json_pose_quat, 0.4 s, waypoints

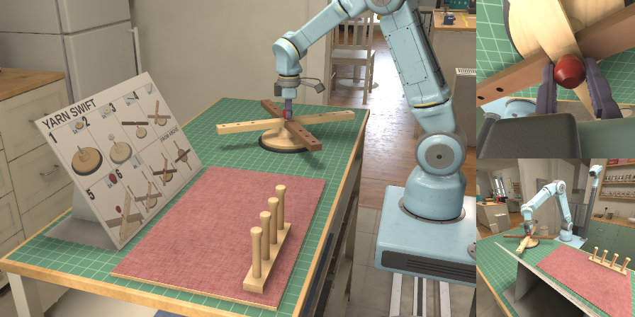R 486 -119 99, 0 1 -100, 31 -95 -1, 29. Base. Camera 152 1213 551, 32 -86 -40, -94 -34 -2
{"arm": {"position": [0.486, -0.119, 0.099], "rotation": [0.003, -0.987, -0.159, 0.002], "gripper": 0.029}, "base": [0.000, 0.000, 0.000]}

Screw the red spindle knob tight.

{"arm": {"position": [0.499, -0.120, 0.099], "rotation": [0.000, -0.960, 0.279, 0.000], "gripper": 0.019}}
